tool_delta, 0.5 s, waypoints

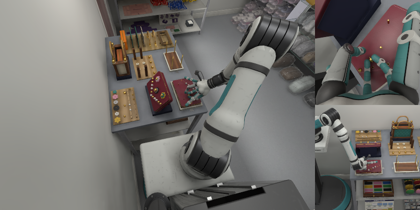R 202 757 522, -70 71 5, 71 71 -5, 24, tips 0 -20 145, 109 -35 133, 12 14 146, -13 17 146, -105 -34 136. Base. Head -12 60. Camera 825, 0 87 50, 100 0 0

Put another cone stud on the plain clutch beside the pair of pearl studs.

R500490490500500500498t500499500i500500500m499499499r501500500l496499496 B500500500
